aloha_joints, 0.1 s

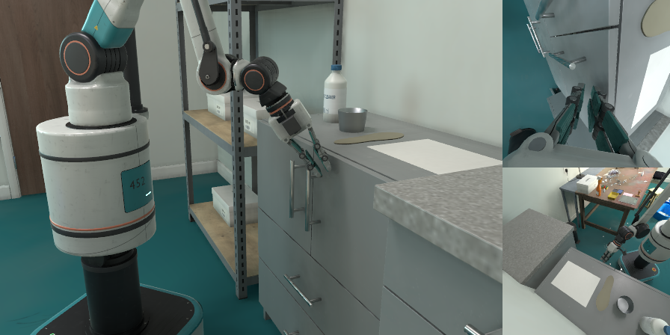R joints -2 37 163 12 58 68, 629 62 135, 52 19 -83, 78 28 56, 14. Torso joints 24. Camera 891 -923 443, -39 87 -30, 91 40 -2
[-0.028, 0.652, 2.844, 0.209, 1.011, 1.191, 0.12, 0.024]

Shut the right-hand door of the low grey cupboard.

[-0.025, 0.638, 2.838, 0.211, 1.012, 1.187, 0.12, 0.024]
